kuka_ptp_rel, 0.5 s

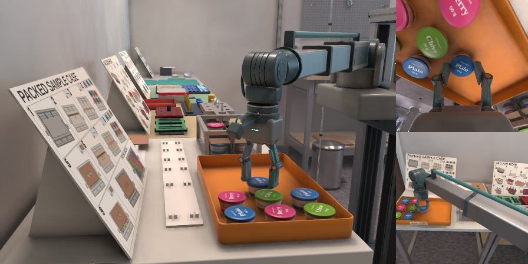R joints -50 90 216 215 0 -90 6, 621 683 45, 0 0 -100, 70 -71 0, 53. Torso joints 650. Camera 832 1409 328, -11 -97 -24, -99 11 0

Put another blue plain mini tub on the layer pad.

PTP_REL {A1 2.89, A2 4.02, A3 -24.8, A4 -24.8, A5 -2.49, A6 -4.25, A7 -3.12}
GRIP(49.0)
